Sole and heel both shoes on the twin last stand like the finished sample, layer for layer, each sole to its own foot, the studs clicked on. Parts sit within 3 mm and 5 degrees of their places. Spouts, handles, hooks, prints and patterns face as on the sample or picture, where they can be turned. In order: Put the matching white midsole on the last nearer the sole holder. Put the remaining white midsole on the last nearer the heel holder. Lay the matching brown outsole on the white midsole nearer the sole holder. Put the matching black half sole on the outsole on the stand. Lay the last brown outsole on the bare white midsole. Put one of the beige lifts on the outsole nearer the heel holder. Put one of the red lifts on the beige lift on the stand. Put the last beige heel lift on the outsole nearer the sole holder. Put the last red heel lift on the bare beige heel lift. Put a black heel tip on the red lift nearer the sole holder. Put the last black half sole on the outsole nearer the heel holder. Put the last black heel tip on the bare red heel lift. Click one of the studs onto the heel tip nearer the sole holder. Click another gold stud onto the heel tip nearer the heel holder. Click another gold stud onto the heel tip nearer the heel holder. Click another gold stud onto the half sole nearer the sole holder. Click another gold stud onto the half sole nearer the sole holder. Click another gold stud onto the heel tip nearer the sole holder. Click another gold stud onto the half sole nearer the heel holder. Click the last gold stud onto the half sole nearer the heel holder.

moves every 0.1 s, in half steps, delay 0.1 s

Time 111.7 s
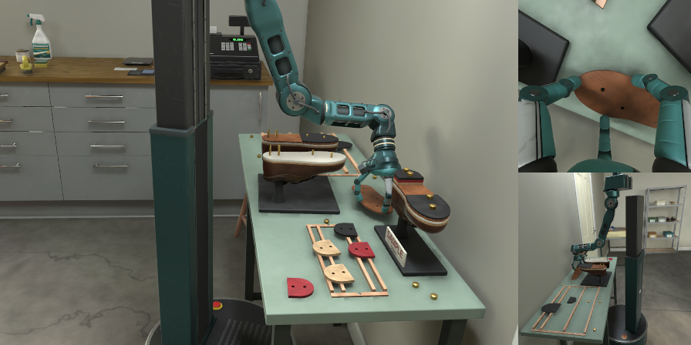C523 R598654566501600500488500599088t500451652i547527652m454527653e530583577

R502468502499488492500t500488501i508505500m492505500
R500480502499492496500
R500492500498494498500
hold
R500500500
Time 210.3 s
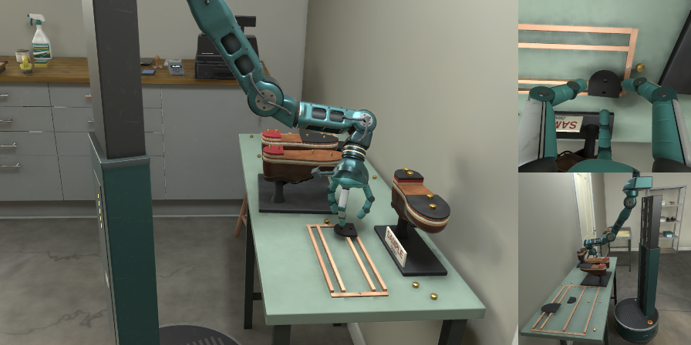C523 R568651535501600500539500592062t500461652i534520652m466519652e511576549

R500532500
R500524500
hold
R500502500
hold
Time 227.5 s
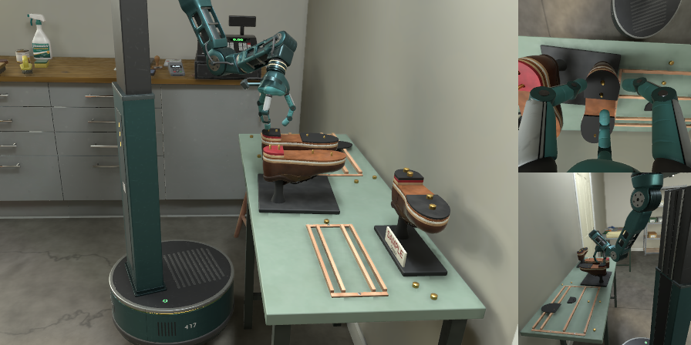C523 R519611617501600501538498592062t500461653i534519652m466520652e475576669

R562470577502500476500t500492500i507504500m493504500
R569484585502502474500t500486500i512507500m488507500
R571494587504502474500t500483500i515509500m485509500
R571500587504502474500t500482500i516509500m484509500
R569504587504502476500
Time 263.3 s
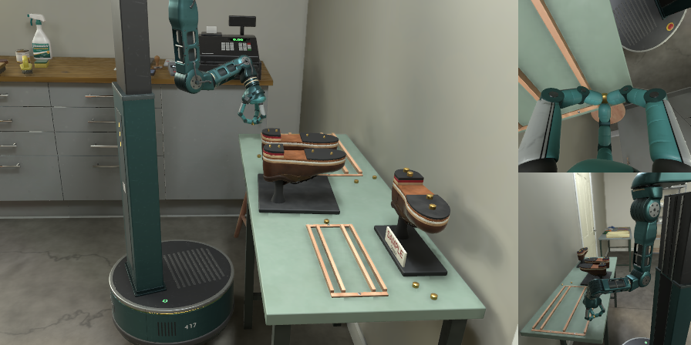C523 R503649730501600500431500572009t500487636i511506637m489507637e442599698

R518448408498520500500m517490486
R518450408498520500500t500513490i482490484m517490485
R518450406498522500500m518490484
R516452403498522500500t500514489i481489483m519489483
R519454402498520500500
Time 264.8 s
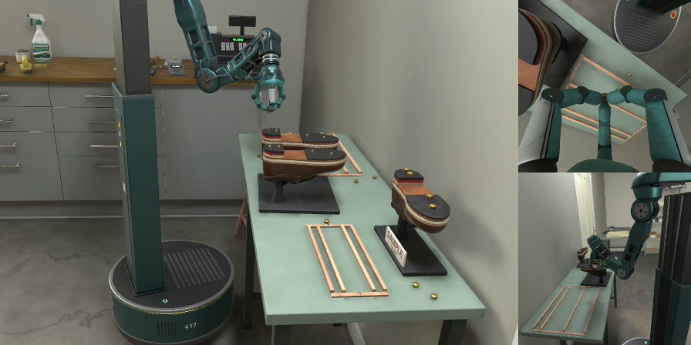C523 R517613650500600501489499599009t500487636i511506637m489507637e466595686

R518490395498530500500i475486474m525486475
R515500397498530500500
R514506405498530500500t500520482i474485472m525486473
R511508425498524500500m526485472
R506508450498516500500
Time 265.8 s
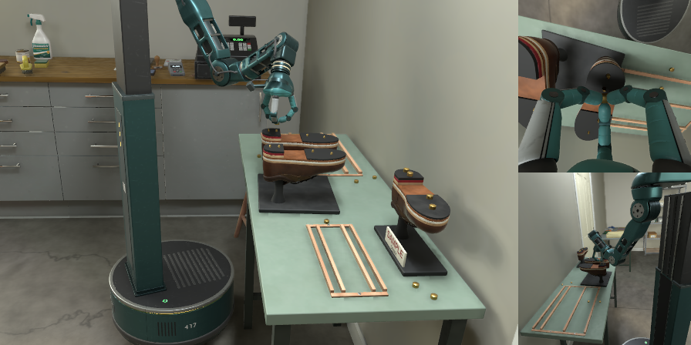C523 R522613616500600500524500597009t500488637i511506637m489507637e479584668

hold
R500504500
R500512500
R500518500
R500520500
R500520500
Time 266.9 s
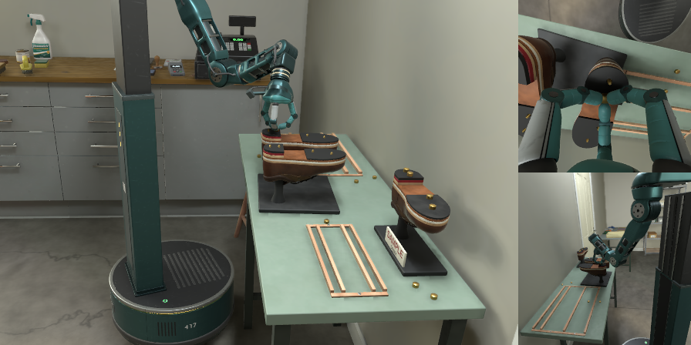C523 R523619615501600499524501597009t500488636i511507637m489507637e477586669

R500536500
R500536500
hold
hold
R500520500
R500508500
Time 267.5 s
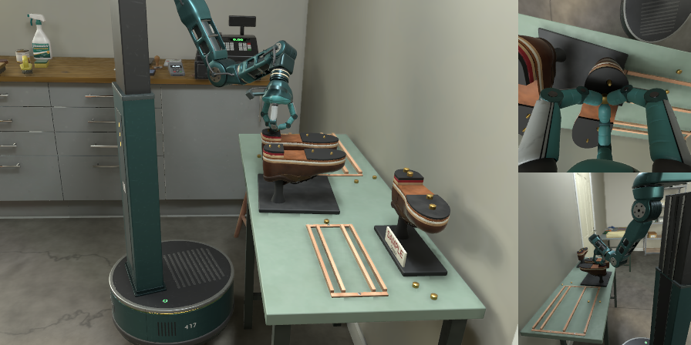C523 R523619615502600498524501597010t500487635i512507636m488507636e477586669

R502500500
R500494500
hold
hold
Rt500516487i478488479m521488479
Rt500506496i492495494m508495494
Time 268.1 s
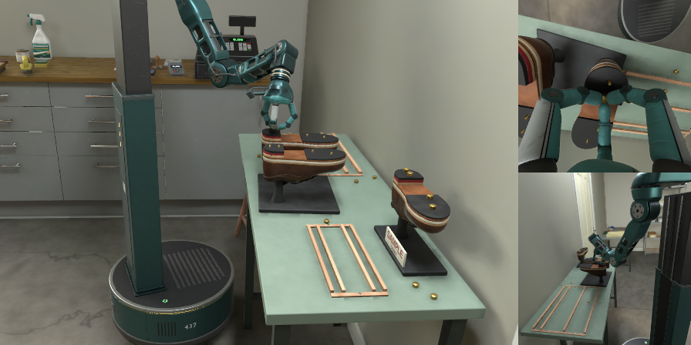C523 R522619615500600500524500597009t500488636i511506637m489507637e477586669

Rt500499500i501500500m499500500
Rt500498500
Rt500497500i502501500m498501500
R500498500t500497500i503501500m497502500
Rt500496500i505503500m496503500
Ri503502500
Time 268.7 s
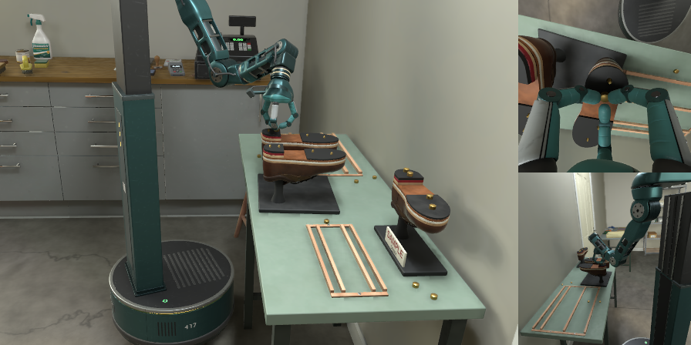C523 R523618615500600500524500597014t500484636i513508637m487508637e477586668

Ri502501499
hold
R500498502
R502482502m500500499
R506464511500498500500
R520462540500494500500
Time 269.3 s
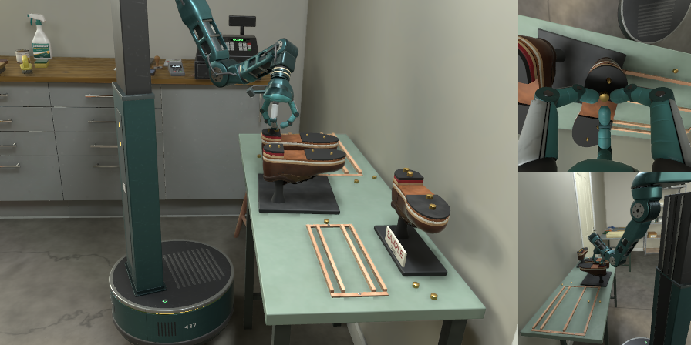C523 R523617616500600500524500597020t500482636i516509636m484509637e478585668

R533476570500494500500
R537500591500494500500
R534522601
R526540600502496500500
R518550596
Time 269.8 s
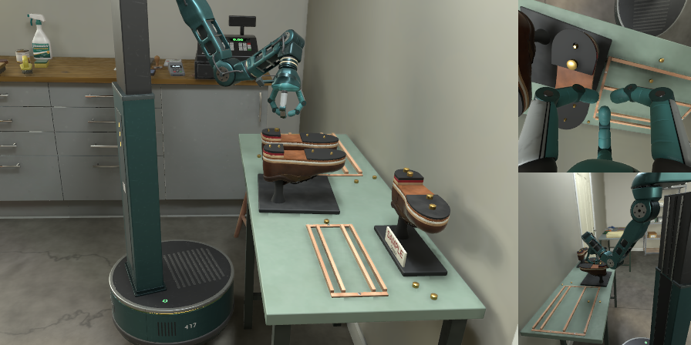C523 R530613634500600500520500598020t500482636i516509636m484509636e481586676

R511560591
R508566586500500500500
R504570584
R501574581
R495578578
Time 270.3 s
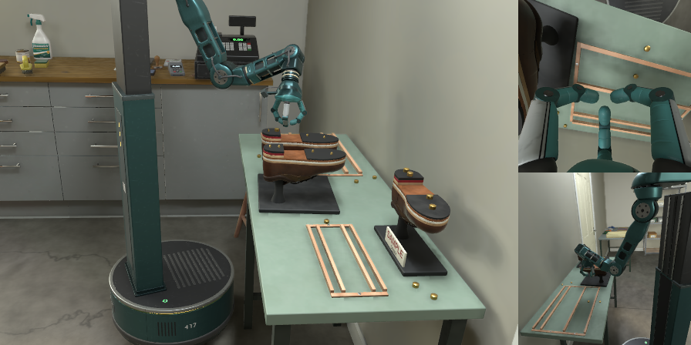C523 R533629658500600500518500598020t500482636i516509636m484509636e475591688

R491580576
R492578570
R491576563
R492562549
R495542532
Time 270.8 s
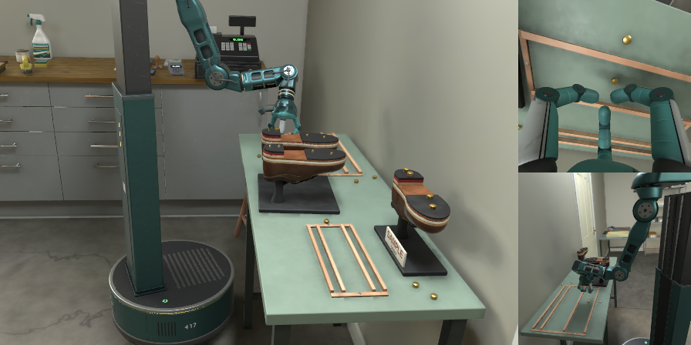C523 R532650677500600500518500598020t500482636i516509636m484509636e469594695

R497520516
hold
R500500500
hold
R500502500
R502512498
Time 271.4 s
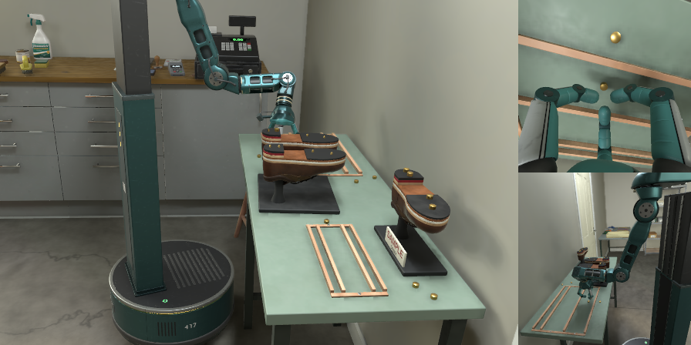C523 R531656681500600500519500598020t500482636i516509636m484509636e468594697

R502524498
R500534498
R500538500
R500532500
R500524500
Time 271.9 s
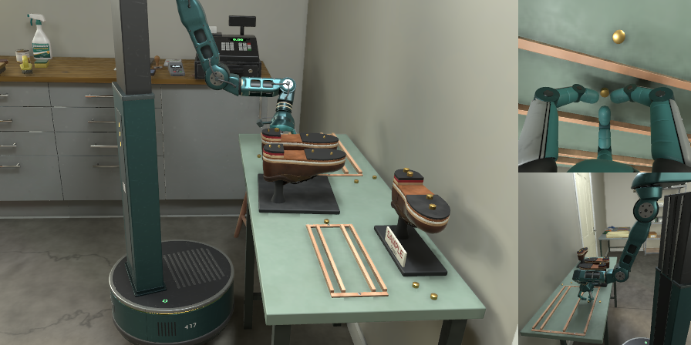C523 R531662681500600500518500598020t500482636i516509636m484509636e469594697

R500514500
hold
hold
Rt500503500i498499500m502499500
Rt500505500i496498500m504498500
hold
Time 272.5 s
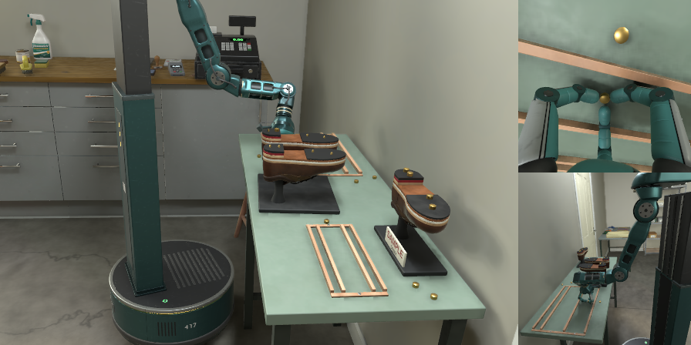C523 R531666681500600500519500598019t500482636i516509636m484509636e470594697

Rt500504500i496498500m504498500
Rt500504500i496498500m504498500
Rt500502500i498499500m504498500
Rt500500499m501500500
Rt500502498i496498497m503498497
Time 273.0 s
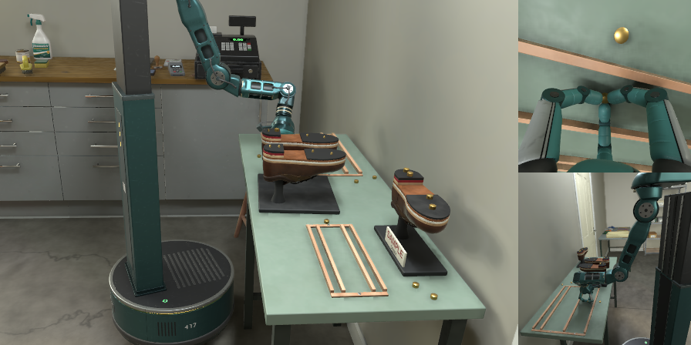C523 R531665681500600500518500598010t500487637i512507637m489506637e470594697

R498500500t500503497i495497496m504497496
R498496500t500502498i496498497m503498497
R500490500t500502499
R500484500m503498498
R500480500
R500478500
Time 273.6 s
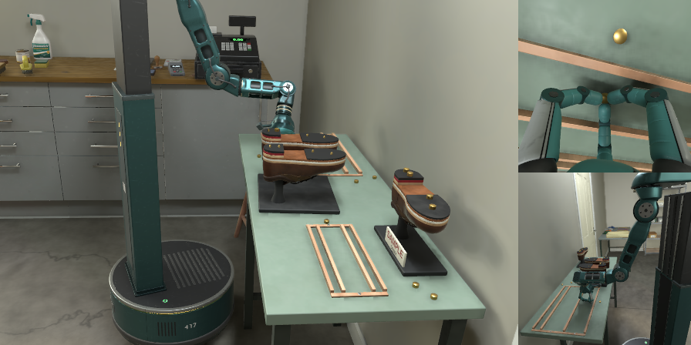C523 R531664681500600500519500598010t500487636i512507637m489506636e469594697

R500474500
R500474500
R500478500
R502488500
Rm504498497
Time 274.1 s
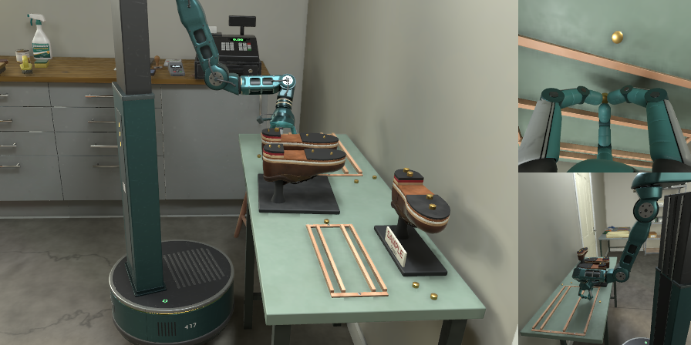C523 R531657681500600500518500598010t500487636i512507637m489506636e468594696

R500498500
hold
R500500500
R500498500t500504497i494496495m506497495
R501480494500496500500t500509493i487492489m513492489
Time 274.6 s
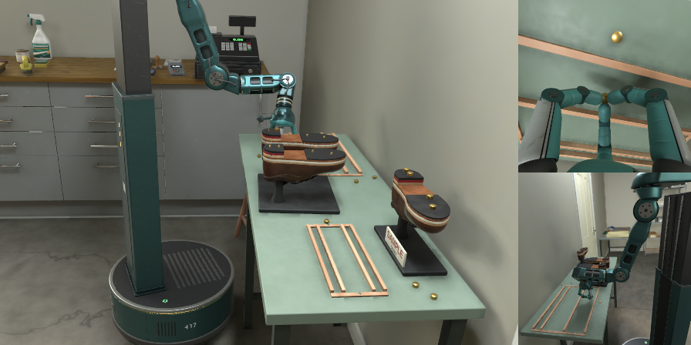C523 R531657681500600500518500598010t500487636i512507637m489506636e468594696

R500460488500492500500t500511493i485491488m514492488
R499438471500488500500t500511492i484491487m515491487
R496422453500486502500
R494416438500486502500t500512491i483490486m516491486
R494416430500486500500i483490485m517490486
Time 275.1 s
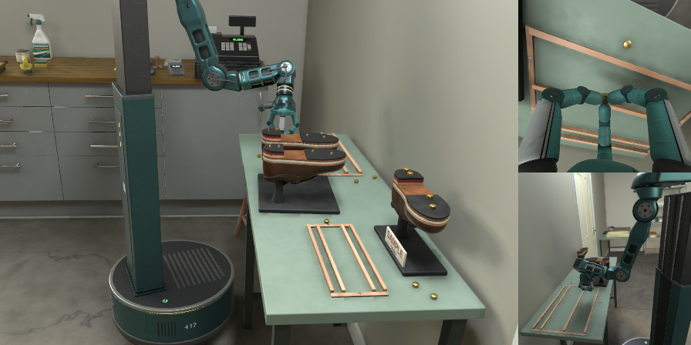C523 R531645675500600500511500599009t500488636i512507637m489506636e467595695

R493422424500486500500t500513490i482490484m517490485
R491426419500488500500m518490484
R492432415500488500500t500514489i481489483
R491438411500488500500i480489482m519489483
R487444407498488502500m519489482
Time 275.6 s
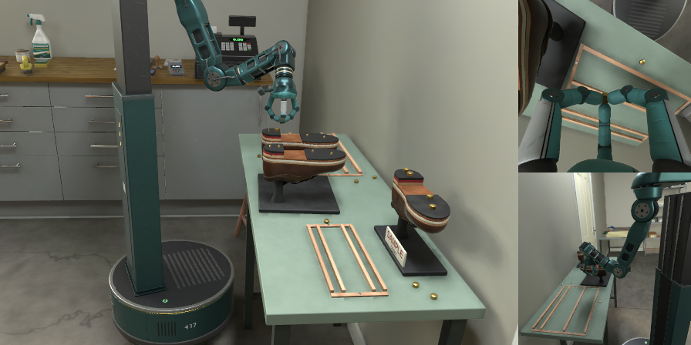C523 R528623653500600501498499600009t500488637i512507637m489506636e470593688

R486450402498490502500
R486456400500490500500
R485464398500490500500
R483472396498490500500
R483478394498490500500
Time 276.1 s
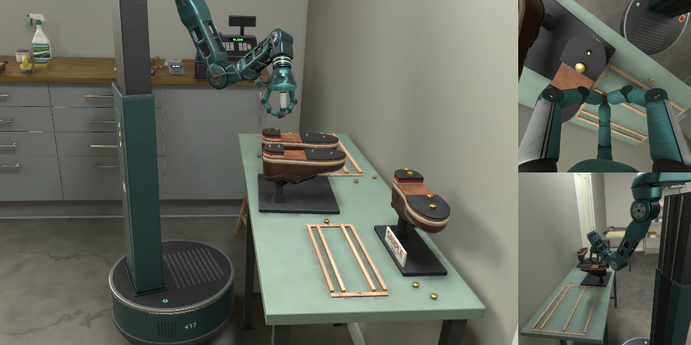C523 R524611626499600501488499599009t500488637i512507637m489506636e475589675

R483486394500490500500t500516487i479488480m521488480
R481494393500490500500
R481502393498490500500t500518485i477486477m523487477
R481508393498490500500t500518484i476486475m524486475
R483514398498492498500t500519484i475486475
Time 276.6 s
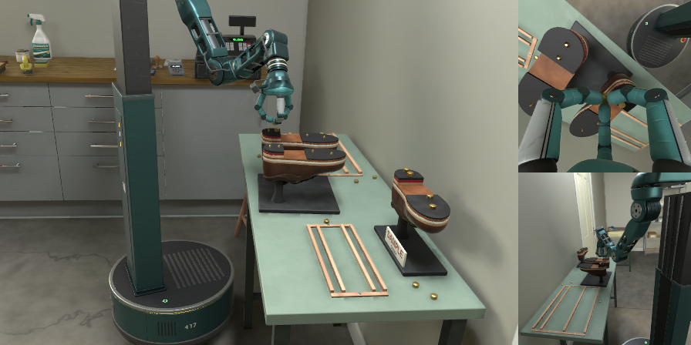C523 R520609598499600501479499598009t500488637i512507637m489506636e476582659

R483518406498492498500t500519483i475485474m525486474
R488518427498494500500t500520483i474485473
R492514450498496500500t500520482i474485472m526485472
R498508475
Rt500519483i475486474m524486474
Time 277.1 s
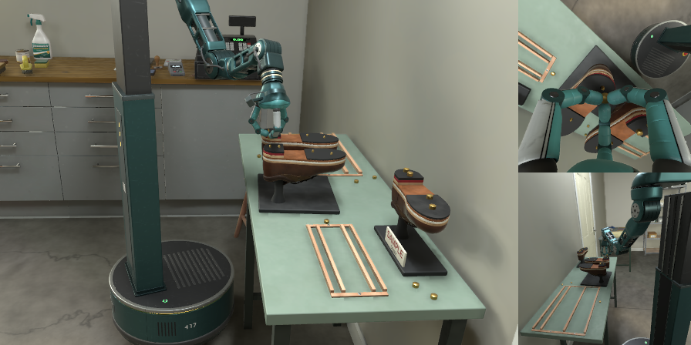C523 R516613578499600501473499596009t500488637i512507637m489506636e475574647

Rt500516487i478488480m521488480
Rt500515488i480488482m520489482
hold
hold
R500508500
R500516500500498500500
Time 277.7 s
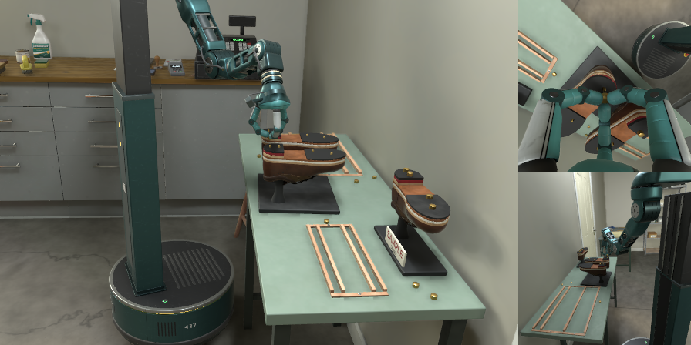C523 R517613578500600500473500596009t500488637i512507637m489506636e475574647

R500520500
R500520500
R500520500
R500520500
R500520500
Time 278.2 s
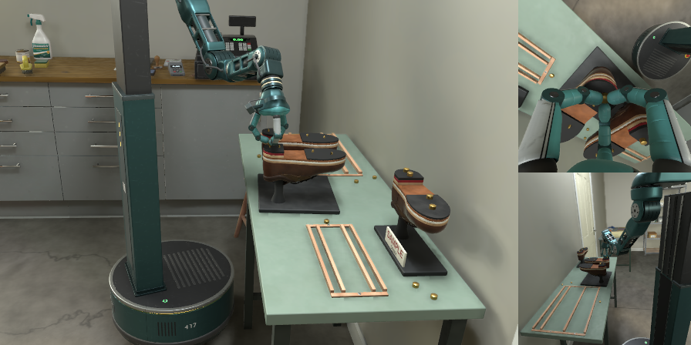C523 R517618578500600500472500596009t500488637i512507637m489506636e475575647

R500524502t500516487i479488480m521488480
R500532500t500517486i476486477m523487477
R500538500t500519484i475485474m525486474
Rt500520483i474485473m526485474
R500536500
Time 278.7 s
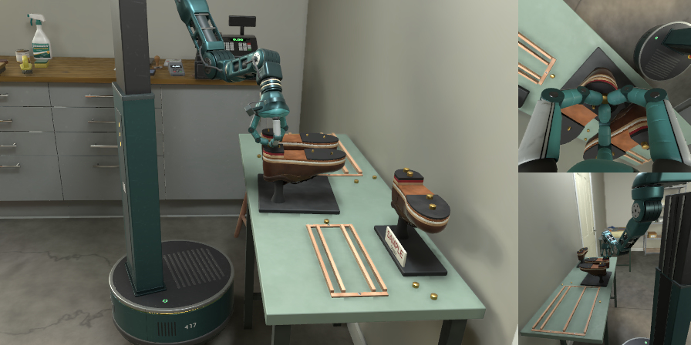C523 R517619578501600498472502596010t500488636i512507636m489507636e474575647

hold
hold
R500522500
R500508500
R500500500
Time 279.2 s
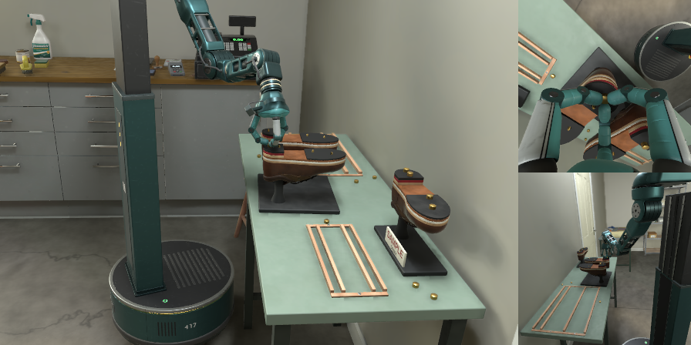C523 R517619578501600498472502596010t500488636i512507636m489507636e474575647

R500496500
R500494500
hold
Rt500520482i474485471m526485472
hold
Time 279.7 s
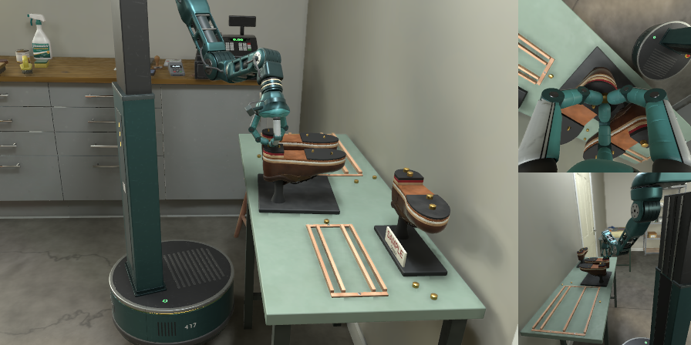C523 R517619578500600500472500596009t500488636i512507637m489506637e474575647

Rt500516487i478488480m521488480
Rt500506496i492495494m508495494
Rt500499500i501500500m500500501
Rt500498500m499501500
Rt500497500i502501500m498501500
Rt500497500i503501500m497502500
Rt500495500i504502500m495503500
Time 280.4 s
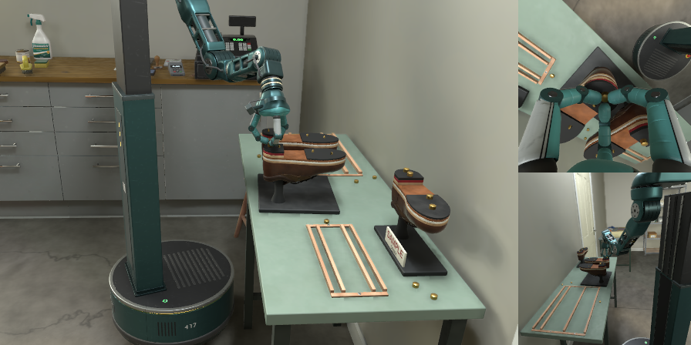C523 R517618578500600500472500596012t500485637i513507637m488507637e475575647

Ri503502499m497502499
Rt500498500
hold
R498498502
R499482504500498500500
R500462512500496500500
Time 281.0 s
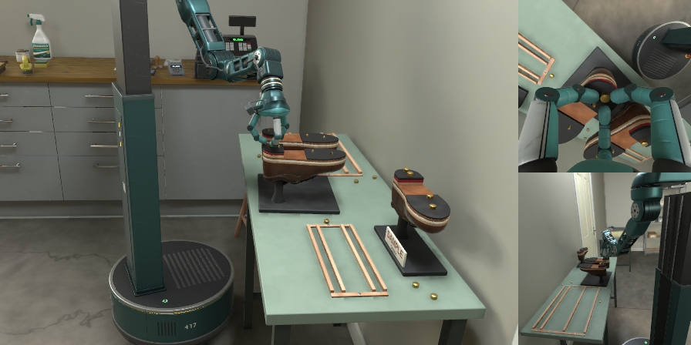C523 R517618578500600500472500596020t500482637i516509636m484509636e474575647

R499454542500490500500
R497458579502486500500
R495470603502486500500
R494480610500488500500
R493494612502488500500
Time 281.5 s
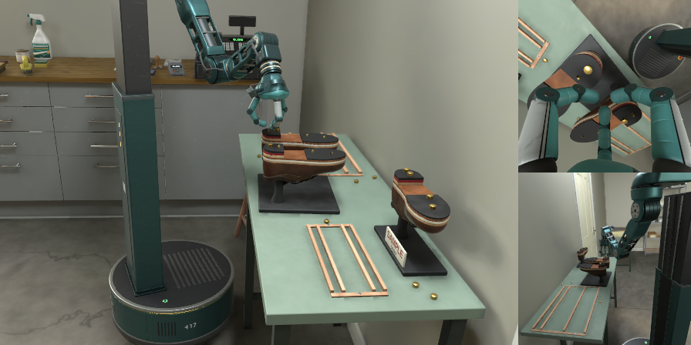C523 R516608592500600500464500593020t500482637i516509636m484509636e473581654

R493502612502490502500
R494510610502490502500
R494518610502492500500
R492526608502492500500
R492534608502492500500
